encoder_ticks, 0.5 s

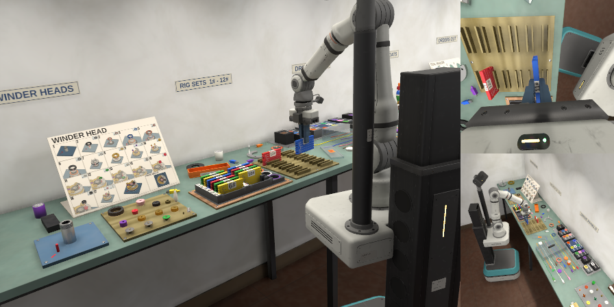R joints -13 -1 129 -1 51 82, 398 75 122, 1 -1 -100, -93 -36 0, 9. Torso joints 383. Base. Camera -875 728 509, 93 -25 -28, -29 -95 -8
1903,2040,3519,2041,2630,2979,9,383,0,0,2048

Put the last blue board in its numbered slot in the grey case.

1668,2061,3498,2047,2629,3229,0,383,0,0,2048
